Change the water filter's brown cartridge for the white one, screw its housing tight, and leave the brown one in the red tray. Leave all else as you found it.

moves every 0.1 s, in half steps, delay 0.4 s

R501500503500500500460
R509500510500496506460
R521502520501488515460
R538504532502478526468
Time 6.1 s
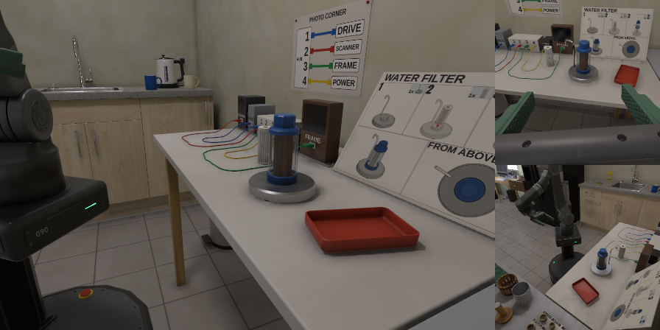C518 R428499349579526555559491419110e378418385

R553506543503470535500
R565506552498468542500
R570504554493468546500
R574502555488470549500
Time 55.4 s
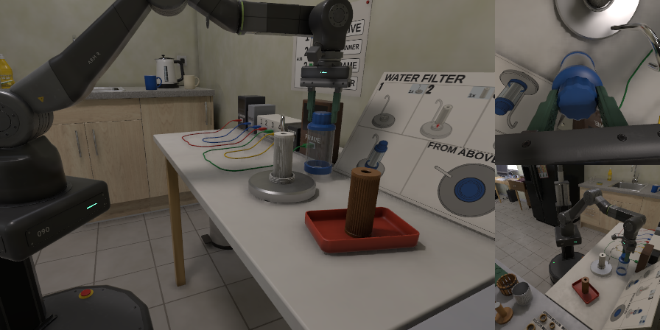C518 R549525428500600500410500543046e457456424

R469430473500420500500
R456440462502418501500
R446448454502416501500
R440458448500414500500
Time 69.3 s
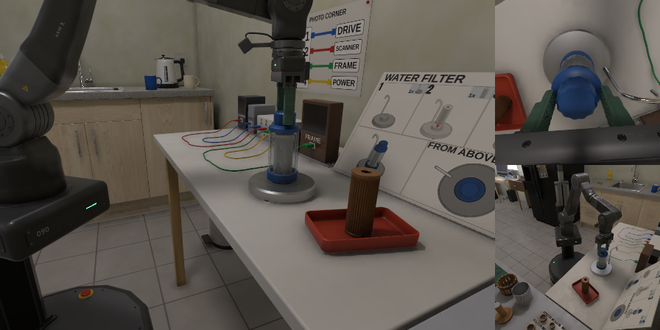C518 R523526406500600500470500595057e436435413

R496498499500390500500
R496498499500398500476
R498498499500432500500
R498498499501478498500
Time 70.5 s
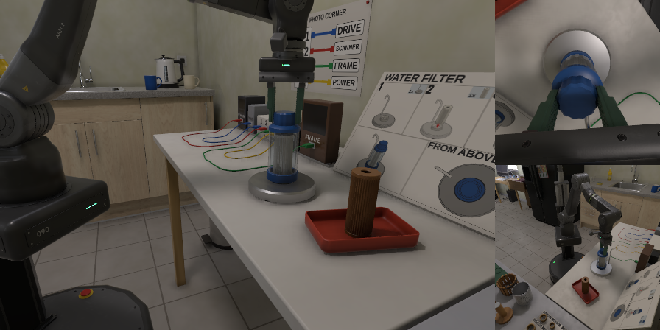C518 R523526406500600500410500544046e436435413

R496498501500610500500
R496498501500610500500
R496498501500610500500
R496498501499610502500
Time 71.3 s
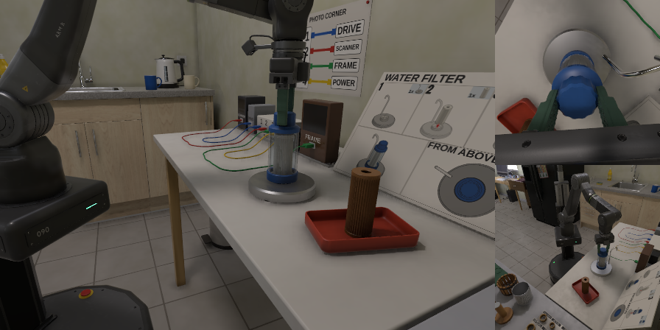C518 R523526405501600500553500585046e436435412

R497498503499610502500
R497498503499610502500
R497500503499610502500
R497500501501610503500
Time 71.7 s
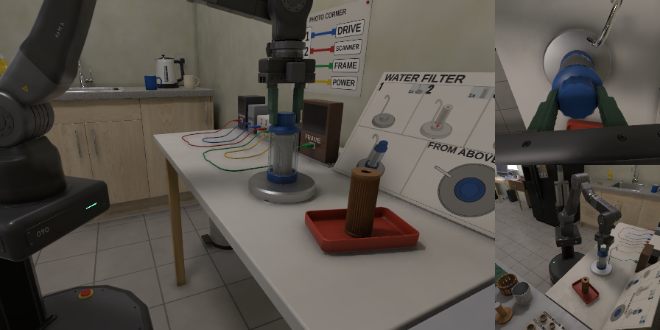C518 R523526405501600500598499518046e436435412

R497498501501610503500
R499498502501604503511
R499498502502564501500
R499498502502522501500
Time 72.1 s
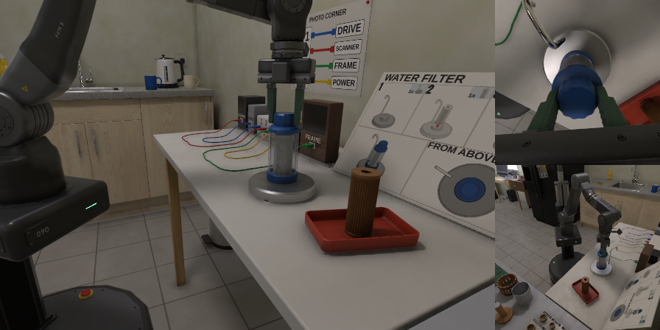C518 R523527405501600500579499439046e436435413

hold
hold
hold
hold
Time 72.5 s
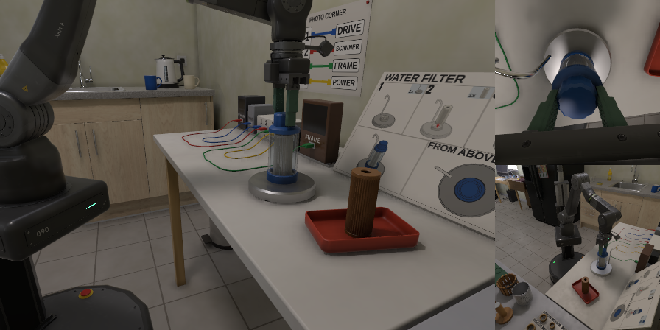C518 R523527405500600499531499405046e436435413

hold
hold
hold
R496500499
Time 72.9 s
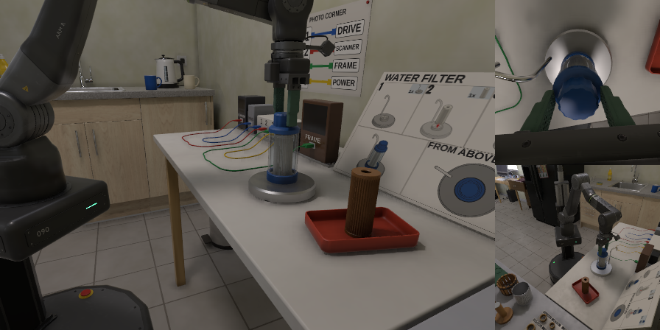C518 R523527406500600500531500405057e436435413

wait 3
R497498501500454500500
R497498501500408500500
R498498499500392500500
R499500497500392500500
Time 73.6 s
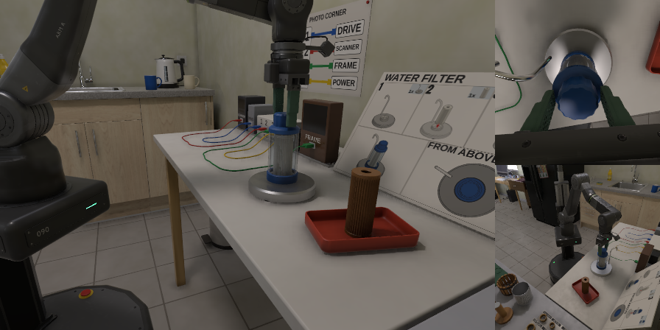C518 R523527405500600500531500405057e436435412

R498500499500392500500
R498498499500390500500
R498498499500390500500
R498498499502390501500
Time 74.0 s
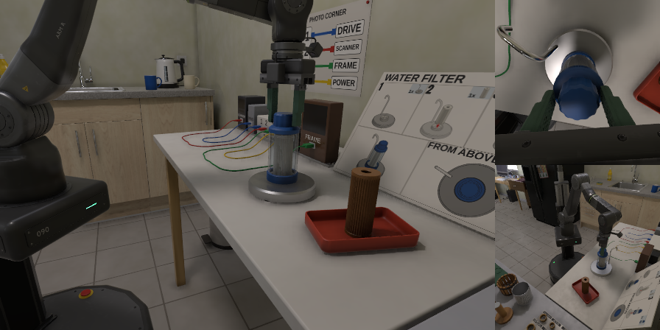C518 R523527406500600500582500443057e436435413

R498498499502390501500
R498498499501392498500
R496498499501392498500
R496498499500390500500
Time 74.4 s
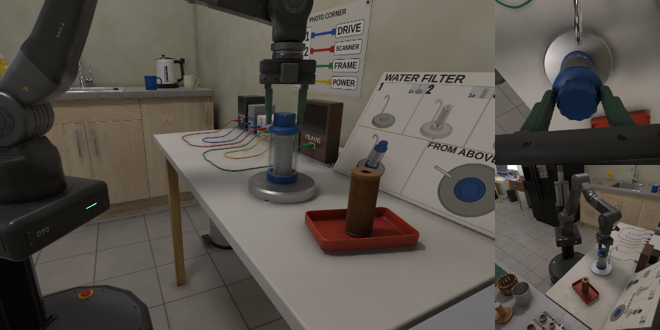C518 R523527406500600499598500522057e437436413

R498498499500390500500
R498498499500390500500
R498498499500392500500
R498498499500392500500
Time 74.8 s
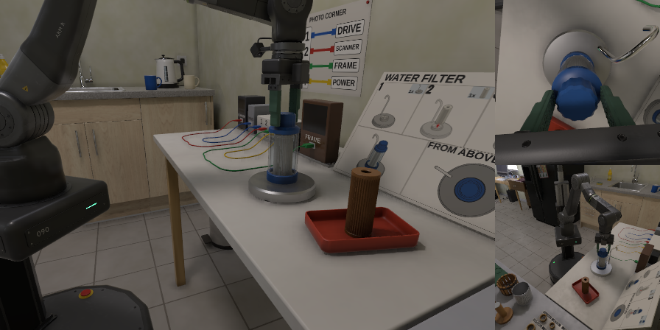C518 R523527406500600500550500587057e436435413

R498498499500390500500
R498498499500390500500
R498500499500390500500
R498500499500390500500
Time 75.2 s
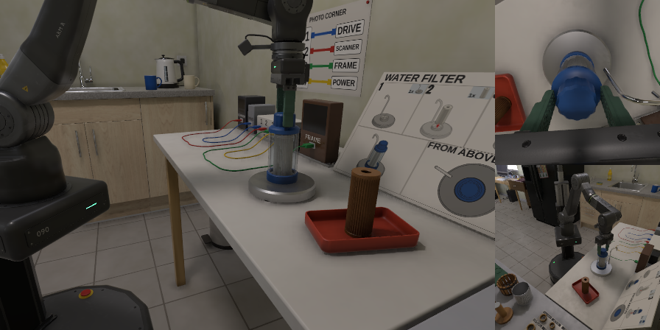C518 R523527406500600500470500595057e436435413

R498498499500392500500
R498498499500398500476
R496498499501432498500
R496498499503478499500
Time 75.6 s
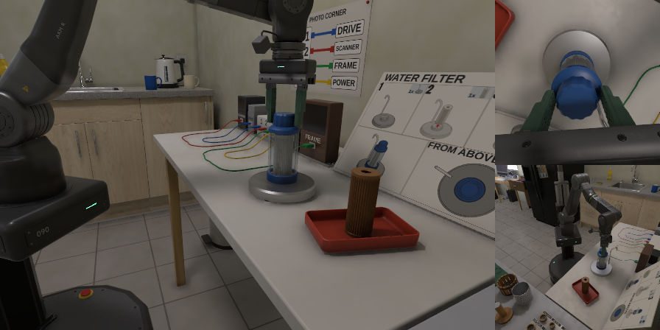C518 R523527406500600500409500542057e437436413

R498498499500536500500
R498498499500580500500
R496498499500600500500
R496498499500604500500
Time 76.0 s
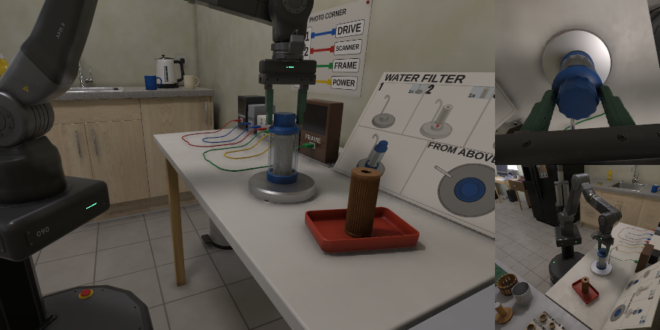C518 R523527406500600500402500483047e436435413

R496498499500602500500
R496498499500602500500
R496498499500602500500
R496498501500602500500
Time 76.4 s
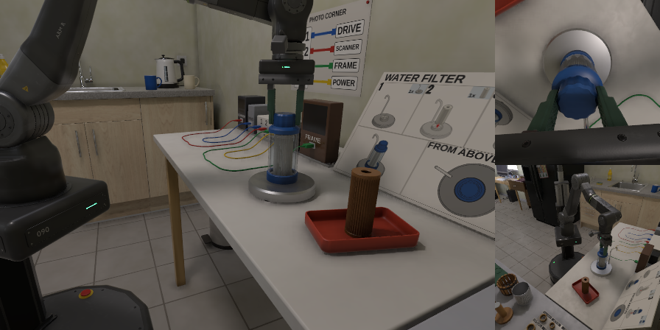C518 R523527406500600500408500540046e436435413

R496498501499602502500
R496498501499604502500
R496498501500604500500
R496498501500602500500
